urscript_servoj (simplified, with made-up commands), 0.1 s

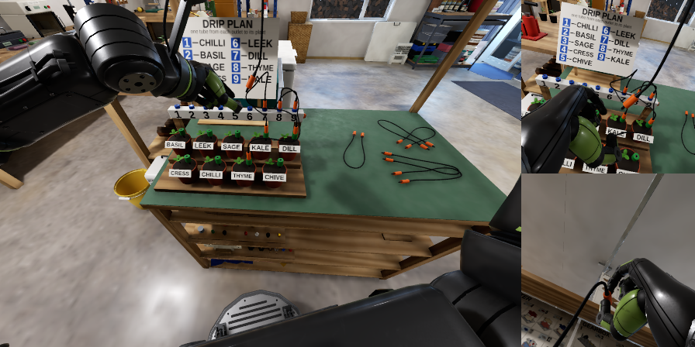R joints 142 34 -91 71 23 -40 73, 558 -200 795, 100 0 1, -1 0 100, 2, tips 20 33 107, 20 56 108, 6 45 63, -10 43 56, -22 42 51. L joints 100 29 -71 112 65 -73 112, 482 -46 310, 11 -70 -71, -99 -17 1, 20, tips 17 -23 107, 17 -71 108, 7 -43 74, -10 -40 66, -21 -39 59. Torso joints 376. Base. Camera 100 -17 493, 65 -14 -74, -21 -98 0
right: servoj([2.4800, 0.5888, -1.5818, 1.2467, 0.3989, -0.6903, 1.2671])
right: rq_move(249)
right: set_thumb([0.020, 0.033, 0.107])
right: set_index([0.020, 0.056, 0.108])
right: set_middle([0.006, 0.045, 0.063])
right: set_ring([-0.010, 0.043, 0.056])
right: set_little([-0.022, 0.042, 0.051])
left: servoj([1.7525, 0.5141, -1.2423, 1.9574, 1.1267, -1.2794, 1.9540])
left: rq_move(203)
left: set_thumb([0.017, -0.023, 0.107])
left: set_index([0.017, -0.071, 0.108])
left: set_middle([0.007, -0.043, 0.074])
left: set_ring([-0.010, -0.040, 0.066])
left: set_little([-0.021, -0.039, 0.059])
set_torso([0.376])
set_base([0.000, 0.000, 0.0000])

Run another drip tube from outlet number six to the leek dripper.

right: servoj([2.4813, 0.5889, -1.5821, 1.2465, 0.4010, -0.6905, 1.2655])
right: rq_move(255)
right: set_thumb([0.020, 0.040, 0.104])
right: set_index([0.021, 0.048, 0.103])
right: set_ring([-0.010, 0.042, 0.056])
right: set_little([-0.021, 0.041, 0.051])
left: servoj([1.7528, 0.5137, -1.2421, 1.9599, 1.1262, -1.2808, 1.9565])
left: set_little([-0.021, -0.040, 0.059])
set_base([0.000, 0.000, 0.0003])
